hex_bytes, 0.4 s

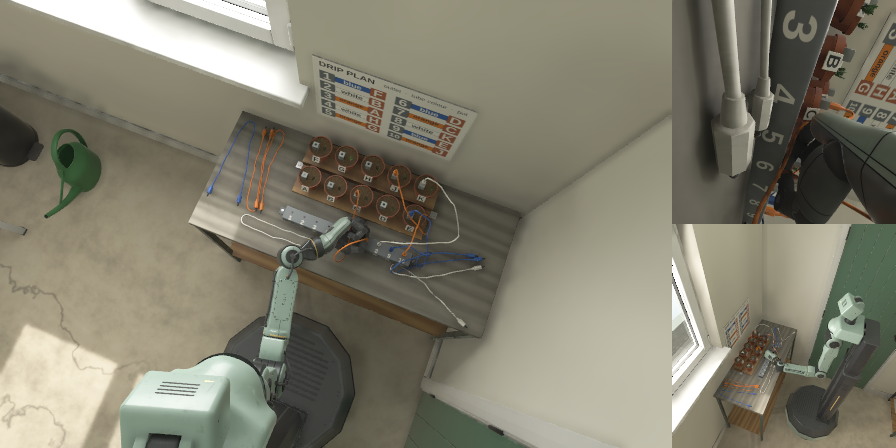R 96 1476 319, 90 36 -23, 29 -12 95, 0, tips 19 43 128, 24 67 132, 8 54 76, -14 51 67. Base. Camera 1519, 0 97 24, 100 0 0

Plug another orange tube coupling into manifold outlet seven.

7E380E7F1800800800F5C7D767B8D07B19A48D38007D088D8017EE885800800800
